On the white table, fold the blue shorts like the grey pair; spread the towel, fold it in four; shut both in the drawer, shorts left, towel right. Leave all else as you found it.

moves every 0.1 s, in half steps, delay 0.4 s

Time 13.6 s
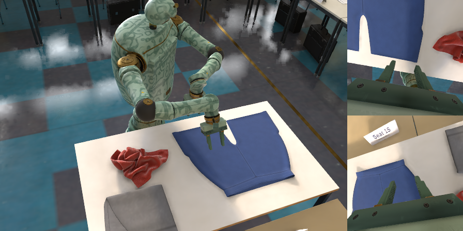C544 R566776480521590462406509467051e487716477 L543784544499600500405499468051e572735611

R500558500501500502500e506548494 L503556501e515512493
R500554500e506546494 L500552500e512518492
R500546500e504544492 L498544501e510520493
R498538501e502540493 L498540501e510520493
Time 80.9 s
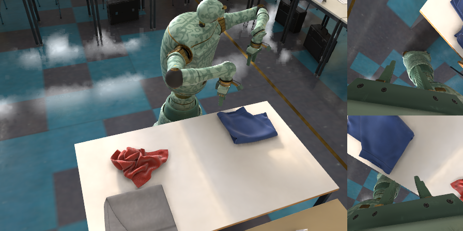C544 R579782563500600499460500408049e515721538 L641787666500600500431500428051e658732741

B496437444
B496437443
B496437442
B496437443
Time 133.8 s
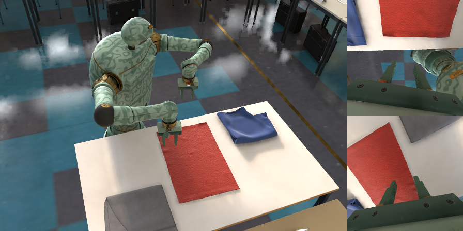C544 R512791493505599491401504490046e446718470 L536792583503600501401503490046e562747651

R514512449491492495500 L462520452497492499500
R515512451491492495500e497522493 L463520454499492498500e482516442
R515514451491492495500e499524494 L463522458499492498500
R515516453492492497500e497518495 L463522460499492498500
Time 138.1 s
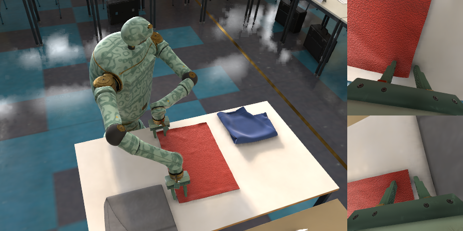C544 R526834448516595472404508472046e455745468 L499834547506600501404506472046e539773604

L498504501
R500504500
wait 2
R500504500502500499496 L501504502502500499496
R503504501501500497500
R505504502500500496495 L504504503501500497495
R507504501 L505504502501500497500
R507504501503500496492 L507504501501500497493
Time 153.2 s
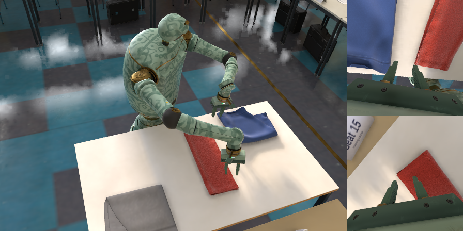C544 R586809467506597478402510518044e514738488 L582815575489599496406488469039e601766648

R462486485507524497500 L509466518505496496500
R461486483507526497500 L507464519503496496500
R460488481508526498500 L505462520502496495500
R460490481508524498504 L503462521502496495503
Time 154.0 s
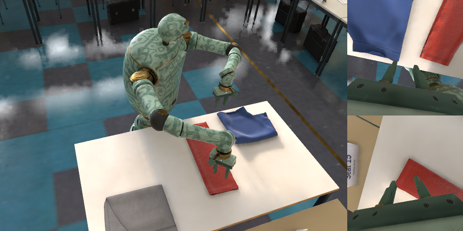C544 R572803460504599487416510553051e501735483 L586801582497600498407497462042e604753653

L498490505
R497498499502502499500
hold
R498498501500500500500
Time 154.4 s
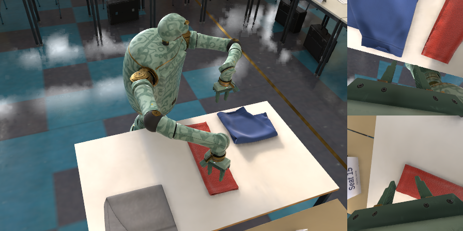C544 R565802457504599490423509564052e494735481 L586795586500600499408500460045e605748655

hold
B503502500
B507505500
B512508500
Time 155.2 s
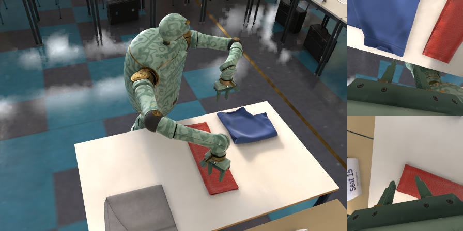C544 R567802457503599490424509565052e495735481 L588794586500600500409500460045e607746656

B520514500
B518512500
B514509500
B509506500
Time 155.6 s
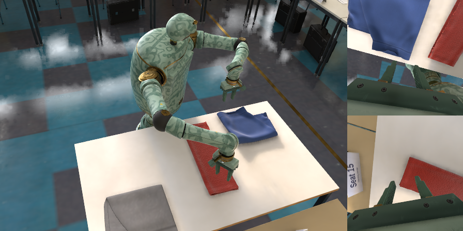C544 R576802458503599490424509565052e504735482 L597795587500600500409500460045e615746657

L496498502
hold
hold
hold
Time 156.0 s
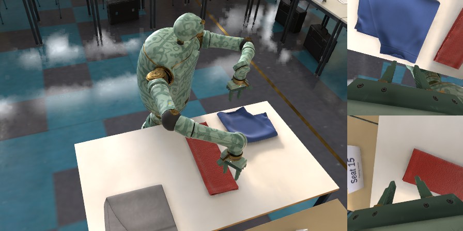C544 R584802460503599490424509565052e513735483 L606795589500600500409500460045e624746658

hold
R496500502500504500500
R495504503503508501500
R492508502505514502500
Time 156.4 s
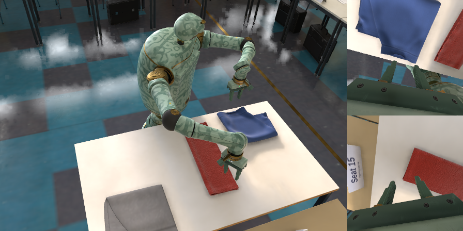C544 R585802460503599490424509565052e514735483 L606795589500600500409500460045e625746659

R491512504507518501500
R489518505508522503500
R486524504508524503500
R489528505508526503500
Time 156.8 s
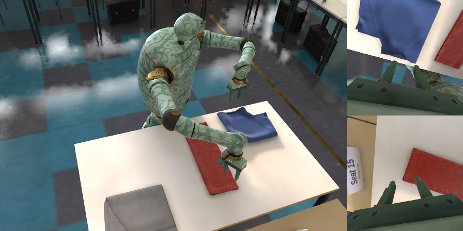C544 R584803460502600492427508568052e514736483 L606795589500600500409500460045e625746659

R491530504510526502503
R493532503510526502500
R493536503508526503500
R494538505508526503500
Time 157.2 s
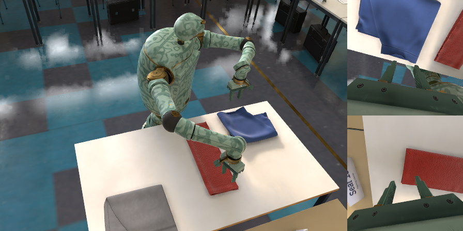C544 R582807461500600497439502579052e514738483 L606795589500600500409500460045e625746659

R495540504510526502500
R497542504507518501500
R499544503503510501500
R500544500
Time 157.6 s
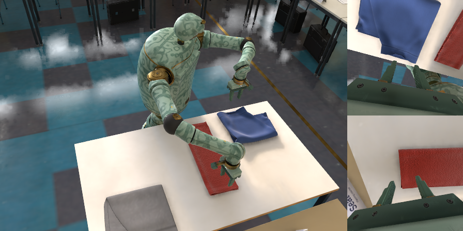C544 R580815461497600504456496590055e516741483 L606795589500600500409500460045e625746659

R500542500
R498534501
R498522501
R500510500
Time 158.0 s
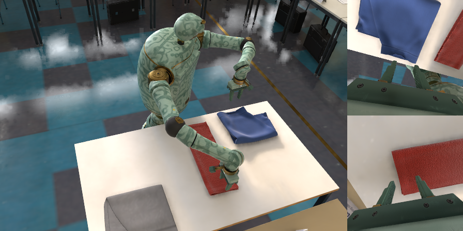C544 R580824462497600508467491594055e518746484 L606795589500600500409500460045e625746659

R500504500500500500500
hold
R498498501
hold
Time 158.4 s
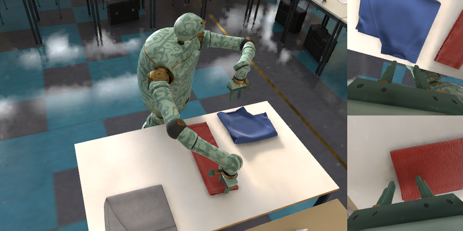C544 R580830462497600508467491594055e519750485 L606795589500600500409500460045e625746659

hold
R500502500
R500504500
R500506500
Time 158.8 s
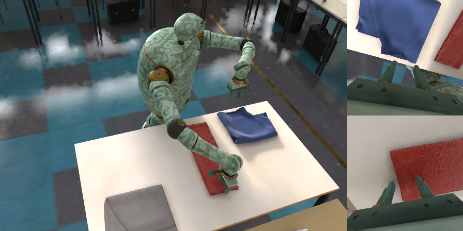C544 R580831462497600508467491594055e520751485 L606795589500600500409500460045e625746659

R498506501
R498506501
R498506501
R500506500
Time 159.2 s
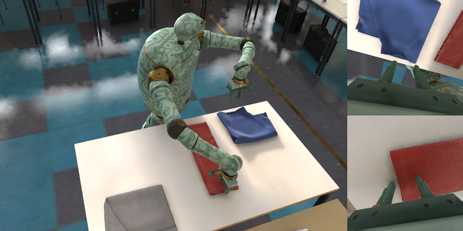C544 R580831462497600508467491594055e520751485 L606795589500600500409500460045e625746659

R500506500
R499506503
R499506503
R498506501
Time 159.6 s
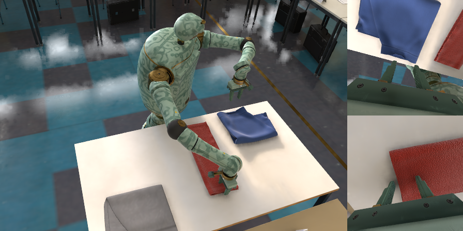C544 R580833462497600508467491594055e520752485 L606795589500600500409500460045e625746659

R500506500
hold
hold
R500506500
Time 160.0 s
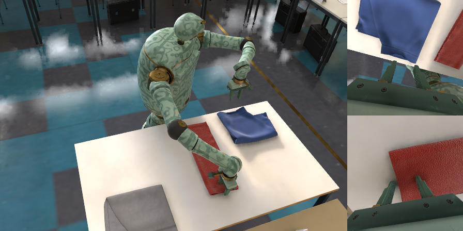C544 R580834462497600508467491594054e520752485 L606795589500600500409500460045e625746659

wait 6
R498504501500500500495
R497504504502500499500
R497506504503500501494
R497506504
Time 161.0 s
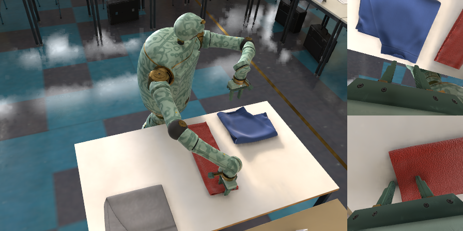C544 R580834462497600508467491594054e521753485 L606795589500600500409500460045e625747659

R497506504501500502493
R498506505503500501500
R498506505503500501496
R496506506
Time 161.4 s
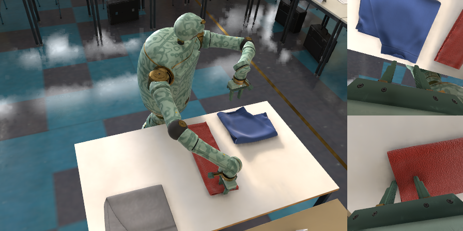C544 R580834462496599510467489594045e521753485 L606794589500600500409500460045e625747659

R498506505503500501495
R496506506
R498506505503500501496
R496506506
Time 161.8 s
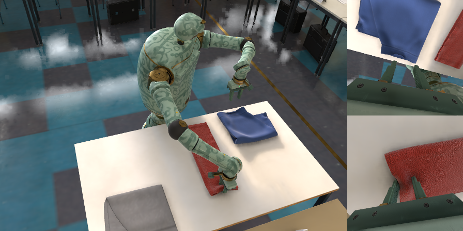C544 R580834463496599512467488594035e521753486 L606795589500600500409500460045e625746659

R498506505503500501495
R496506506
R497506504503500501495
R498506505
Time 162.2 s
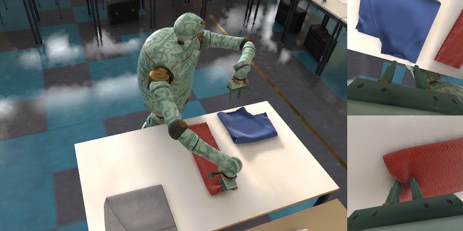C544 R579834464495599514467486593026e521753486 L606795589500600500409500460045e625747659

R497506504503500501494
R496506506
R497508504503500501496
R495506504
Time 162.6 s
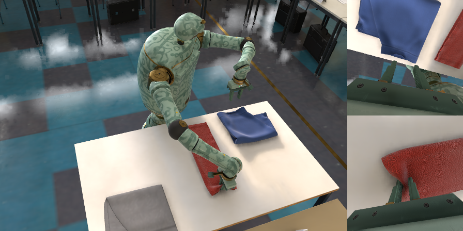C544 R579834465495599516467484593017e521753486 L606795589500600500409500460045e625746659

R495506504503500501500
R496506506
R496506506503500501495
R496506506503500501495
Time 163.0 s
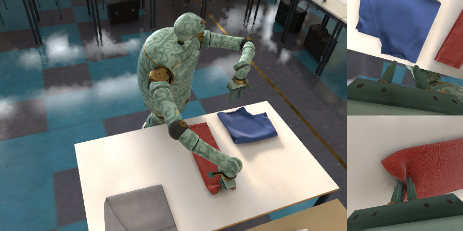C544 R579834466494598517467482593010e521753486 L606794589500600500409500460045e625746659

hold
R497506504
R497506504501500502500
hold
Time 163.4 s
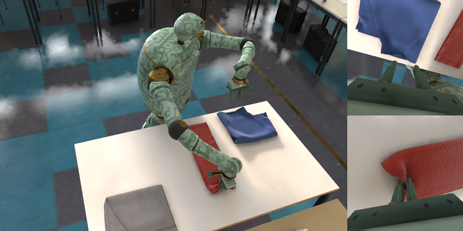C544 R578834467494598519467480592008e521753486 L606795589500600500409500460045e625746659

hold
hold
hold
hold
hold
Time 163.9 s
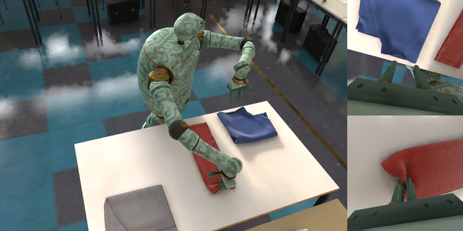C544 R578834467493598519467480592008e522753486 L606795589500600500409500460045e625746659

hold
R497500504
R497492504
R495478504
R496466506499500498500
R494458511497502499500
R493456514497502499500
R493456519496502500500
R493458523495502498500
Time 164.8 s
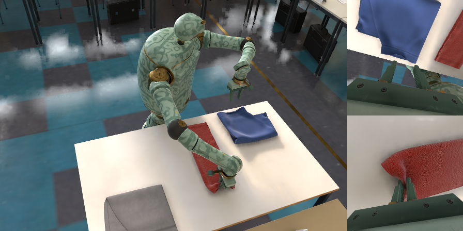C544 R578831468493598519467480592008e520752485 L606795589500600500409500460045e625746659

R490460527495500498500
R489460529495500498500
R491464533495502498500
R491466533493502499500
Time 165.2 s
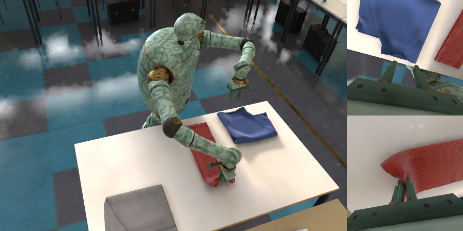C544 R577822471495599516468483593008e515747483 L606795589500600500409500460045e625746659

R489470534493502499500
R488472535492502497500
R488474535491502495500
R488476536489502496500
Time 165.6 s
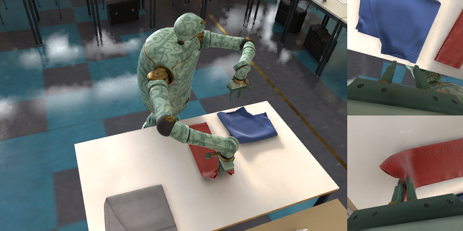C544 R575815477497599511469488594008e508743482 L606795589500600500409500460045e625746659

R487478539490502498500
R488480541490500498500
R489482538492500497500
R489486534492502497500
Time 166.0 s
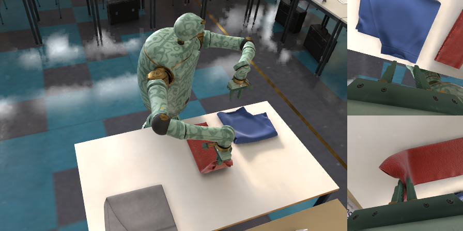C544 R573809484499600505469495595008e503740481 L606795589500600500409500460045e625746659

R490490527495502498500
R493494519495500498500
R496498511497500499500
hold
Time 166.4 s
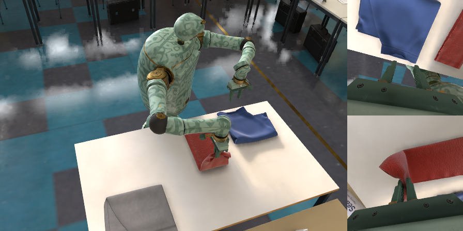C544 R571805492501600498470502595008e500739481 L606795589500600500409500460045e625746659

hold
R500498500
hold
B496505500
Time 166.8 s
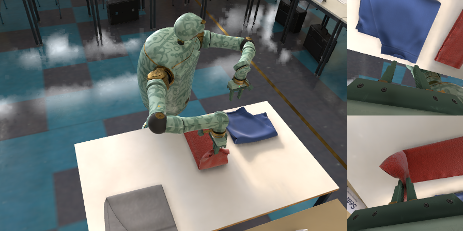C544 R569804496502600496470505595008e499738481 L606795589500600500409500460045e625746659

B489513500
B482521500
B475528500
B470534500
B466539500
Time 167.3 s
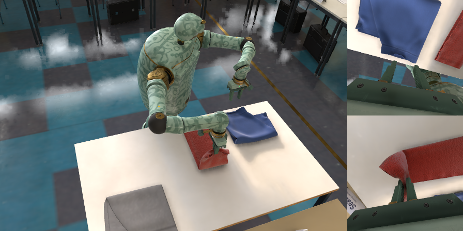C544 R569805497502600496470504595008e499738482 L606795590500600500409500460045e625746660

B464540500
B465540500
B468537500
B472532500
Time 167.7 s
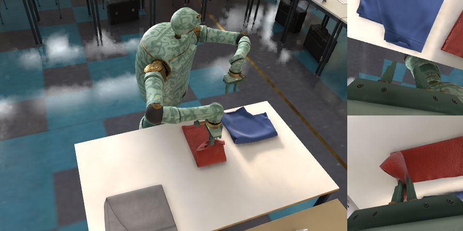C544 R565804513502600496470504595008e495738496 L601795606500600500409500460045e621746674

B478525500
B485517500
hold
hold
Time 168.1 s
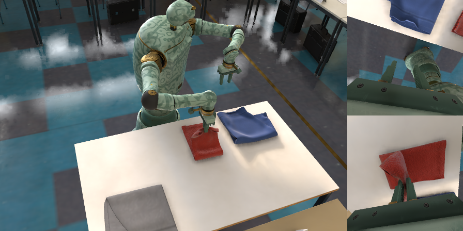C544 R559804534502600496470505595008e489738517 L595794627500600500409500460045e615746695

hold
hold
hold
hold
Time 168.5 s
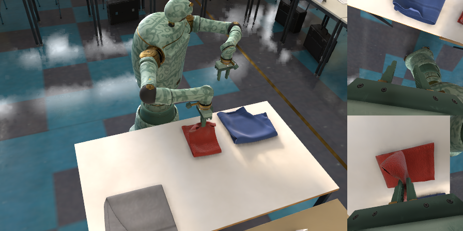C544 R556804542502600495470505595008e486738527 L593794635500600499409500460045e612747704

hold
hold
hold
R499500507497500499500
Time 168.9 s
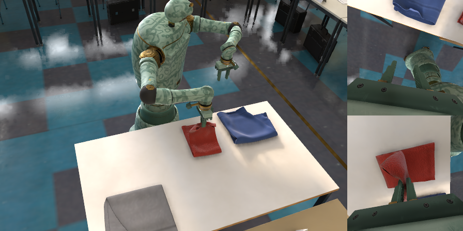C544 R557804542502600496470505595008e486738527 L593794635500600500409500460045e612746704

R497504512495500498500
R496508520489502496500
R494510525487502495500
R494512529484502494500
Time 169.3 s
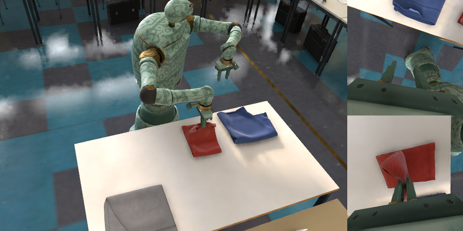C544 R557804542502600496470505595008e486738527 L593795635500600500409500460045e612746704

R494516529481502493500
R494518529481500491500
R493520528481500493500
R494522525481500493500
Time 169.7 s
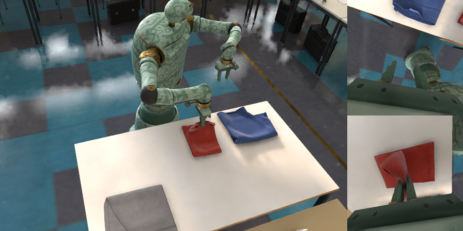C544 R556806546504599488471513595008e487739527 L593795635500600500409500460045e612746704

R495522522479500492500
R495524522479500492500
R495526522479500492500
R496528520481500491500
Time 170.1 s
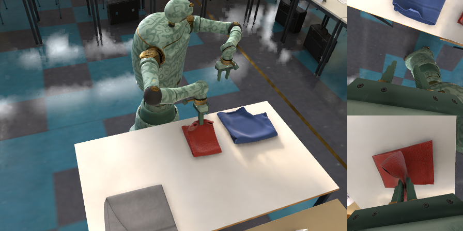C544 R555810552509596475473527592008e491740527 L593795635500600500409500460045e612746704

R496528520481500491500e552504513
R496530520480500494500e577474523
R495530518480500494500e601446541
R495530513482500495500e604442553
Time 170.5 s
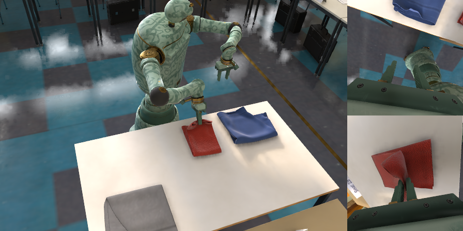C544 R554816556514591461474542587008e498742528 L593795635500600500409500460045e612746704

R495526509485502496500e592458554
R496520506489502496500e572474550
R498512505492500497500e547486535
Re525492521
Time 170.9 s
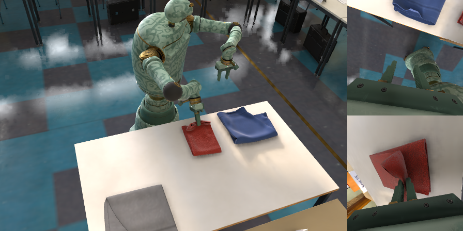C544 R553822559519583448477555580008e514737533 L593795635500600500409500460045e612746704

R499502503
R498500501
hold
hold
